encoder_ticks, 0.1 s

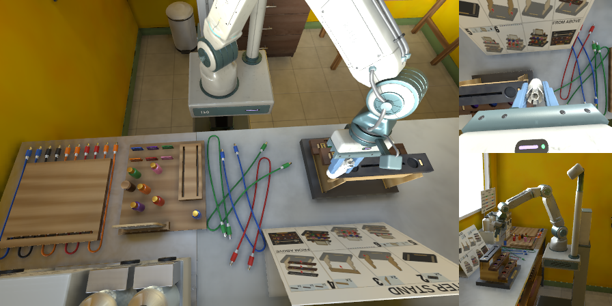R joints -36 19 1 95 -12 54 43, 514 298 249, 26 0 -97, 1 -100 1, 29. Torso joints 501. Base. Camera 669 1 740, -40 3 -92, 6 100 1
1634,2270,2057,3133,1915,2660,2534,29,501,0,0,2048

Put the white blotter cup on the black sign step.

1581,2320,2067,3050,1901,2701,2595,0,501,0,0,2048
